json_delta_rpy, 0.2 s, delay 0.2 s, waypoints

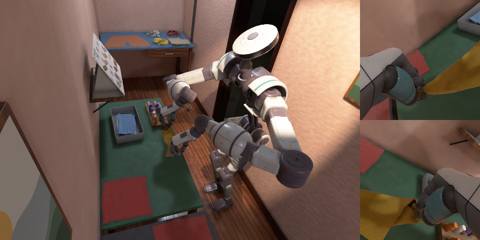R 569 -10 203, 1 0 -100, 98 -21 1, 0, tips 20 47 153, 25 68 155, 6 62 155. L 563 238 203, 1 0 -100, -100 9 -1, 0, tips 21 -44 154, 32 -63 155, 6 -64 154. Base. Camera 861 1038 1110, -27 -74 -62, -96 29 7

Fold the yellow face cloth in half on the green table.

{"right": {"position": {"x": -2.1, "y": -0.2, "z": 1.5}, "rotation": {"roll": 0.0, "pitch": 0.2, "yaw": -0.5}, "grip": 0.01, "thumb": {"thumb_x": 4.3, "thumb_y": 29.3, "thumb_z": -12.4}, "index": {"index_x": 4.2, "index_y": -23.1, "index_z": -10.1}, "middle": {"middle_x": 0.9, "middle_y": -9.9, "middle_z": -5.6}}, "left": {"position": {"x": -0.9, "y": 0.2, "z": 1.0}, "rotation": {"roll": 0.0, "pitch": 0.1, "yaw": -0.1}, "thumb": {"thumb_x": 3.5, "thumb_y": -33.4, "thumb_z": -13.0}, "index": {"index_x": -3.5, "index_y": 22.3, "index_z": -9.5}, "middle": {"middle_x": 0.8, "middle_y": 8.5, "middle_z": -4.3}}, "base": {"forward": 0.0, "left": 0.1, "turn_left": 0.0}}
